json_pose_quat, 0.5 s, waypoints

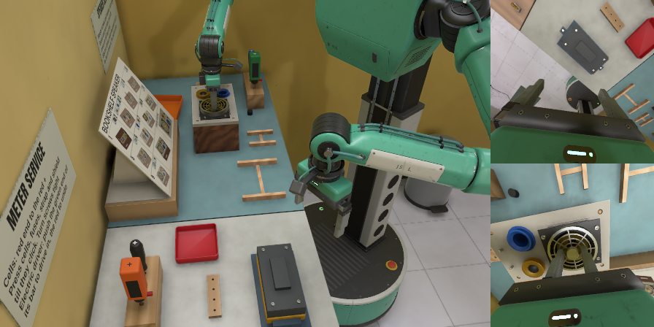R 366 -398 165, 1 0 -100, 51 86 0, 34. L 549 291 292, 0 0 -100, 0 -100 0, 110. Base. Camera 1039 686 963, -45 -61 -65, -80 61 -1
{"right": {"position": [0.366, -0.398, 0.165], "rotation": [0.004, 0.267, 0.964, 0.001], "gripper": 0.034}, "left": {"position": [0.549, 0.291, 0.292], "rotation": [0.000, 1.000, 0.000, -0.001], "gripper": 0.110}, "base": [0.000, 0.000, 0.000]}

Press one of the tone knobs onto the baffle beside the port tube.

{"right": {"position": [0.353, -0.402, 0.190], "rotation": [0.004, 0.242, 0.970, 0.002]}}
